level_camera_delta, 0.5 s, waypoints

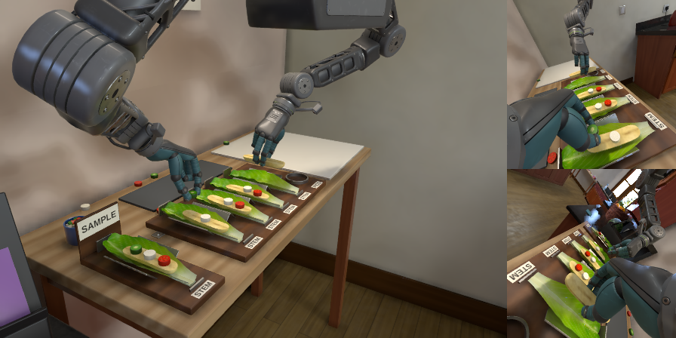R 38 379 1039, -24 96 12, -50 -1 -87, 27, tips 15 26 125, 23 67 126, 7 68 126, -10 42 59. L -133 384 821, 29 94 -18, -50 -1 -86, 8, tips 15 -31 125, 15 -64 126, 7 -44 67, -10 -42 60. Base. Camera 479, 1 37 93, 100 -2 0

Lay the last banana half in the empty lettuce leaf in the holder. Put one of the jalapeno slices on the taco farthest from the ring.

R504538501500500500485t499506498i500497499m499496498r500500500 L499525495500500500492t501495499i501506499m500500499r500500500 B500500500
